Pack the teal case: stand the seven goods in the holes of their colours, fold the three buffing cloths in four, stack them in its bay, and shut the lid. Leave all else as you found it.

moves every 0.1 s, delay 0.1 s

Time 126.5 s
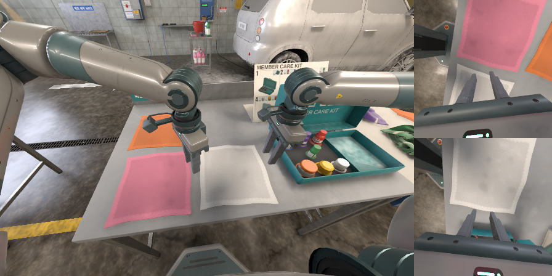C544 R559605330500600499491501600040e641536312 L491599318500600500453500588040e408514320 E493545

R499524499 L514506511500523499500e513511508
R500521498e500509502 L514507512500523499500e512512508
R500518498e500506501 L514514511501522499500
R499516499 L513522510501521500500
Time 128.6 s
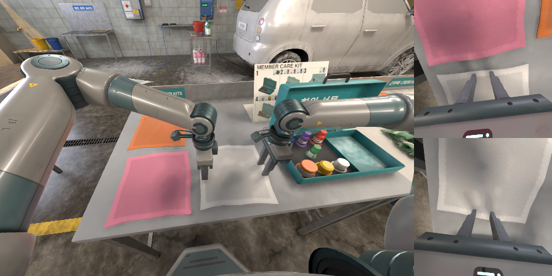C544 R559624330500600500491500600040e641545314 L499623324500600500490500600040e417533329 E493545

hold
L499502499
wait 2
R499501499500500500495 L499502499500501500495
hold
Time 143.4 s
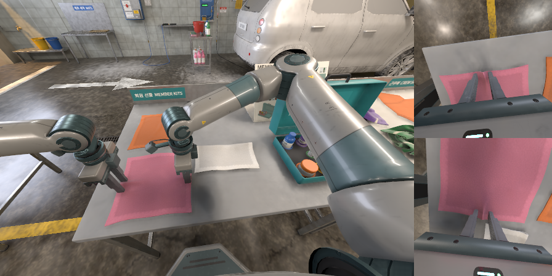C544 R483623320500600500484500599026e560537349 L423623310500600500484500599031e348542274 E493545

R502501500500500500495
L501501499500500500495
R502501500500500500495
L501501499500500501495
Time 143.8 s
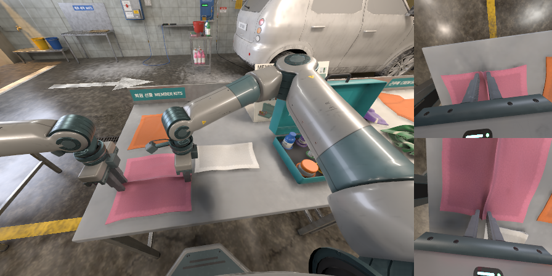C544 R483623320500600500484500599016e561537349 L423623310501600500484500599021e348542273 E493545

R501501499500500500495
L501501499500500500495
R501501499500500500497
L501501499500500500497
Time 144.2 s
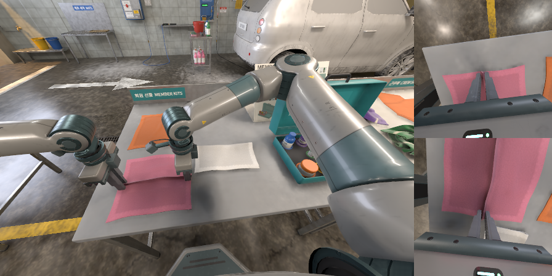C544 R483623320500600500484500599007e561537348 L423623310500600500484500599012e348542274 E493545

R501501499500500500497
L501501499500500500497
hold
L501501499500500500497
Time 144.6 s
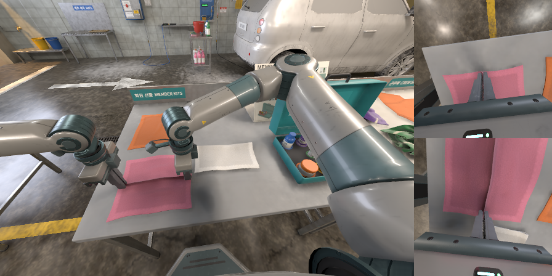C544 R483623320500600500484500599003e561537348 L423623310500600500484500599004e348542274 E493545

R501501500500500500497
hold
L501501499500500500504
R501501499500500500504
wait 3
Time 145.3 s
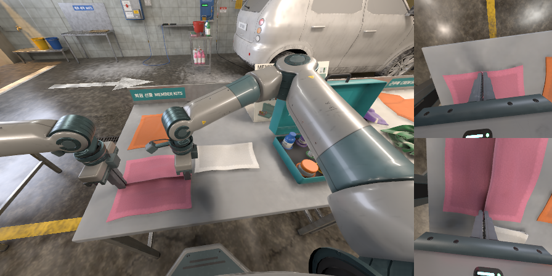C544 R483623320500600500484500599003e561537349 L423623310500600500484500599003e348542274 E493545

hold
R501495499 L501494499
R501488499 L501488499
R501481498 L501481498
R502476497 L501476496
R501473494e501481497 L500473494
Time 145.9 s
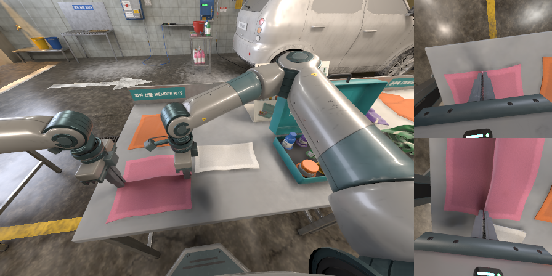C544 R483619319500600500484500599003e561535348 L423619310500600500484500599003e348540273 E493545

R501472492e499478496 L500472492
R500471490 L500471490
R500471488 L500471488
R500472487 L500471487
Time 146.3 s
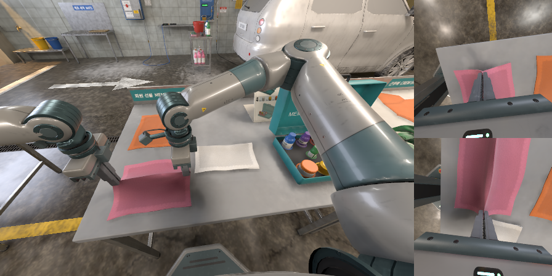C544 R483611317500600500484500599003e561529347 L423611307500600500484500599003e347537270 E493545

R501472487 L500471487
R500472487 L500471487
R500471487 L500471487
R500471487 L499472487
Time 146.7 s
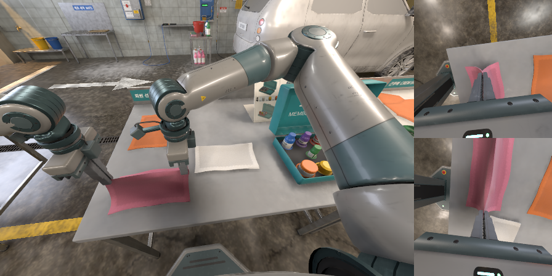C544 R483601313500600500484500599003e560521345 L423600303500600500484500599003e346532266 E493545

R500472487 L500472487
R501475488 L500475488
R501480490 L500479490
R501487494 L500487494
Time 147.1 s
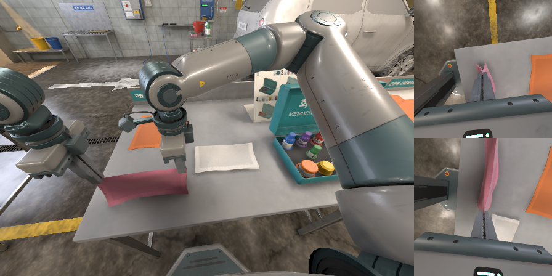C544 R482593310500600500484500599003e560516343 L422593300500600500484500599003e346529264 E493545

hold
hold
L501499499
hold
